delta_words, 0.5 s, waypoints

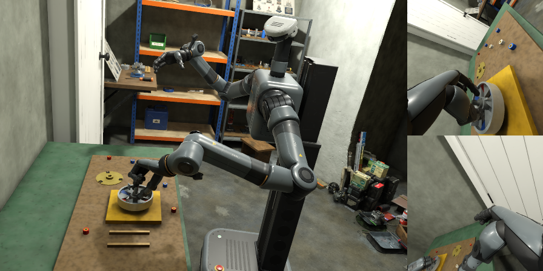R -116 297 1467, -2 38 -92, -100 5 4, 96, tips 17 -13 122, 29 106 124, 6 107 125, -18 107 121. L -131 565 867, -49 85 -17, 57 17 -80, 16, tips 17 -23 124, 25 -68 125, 6 -44 73, -13 -40 65. Camera 648, 5 38 92, 99 -13 0

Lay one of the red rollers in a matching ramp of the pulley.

R right 0 L right 44 up 16 away 1 cw 3 tipright 1 close 1t500500500i500500500m500500501r500500501
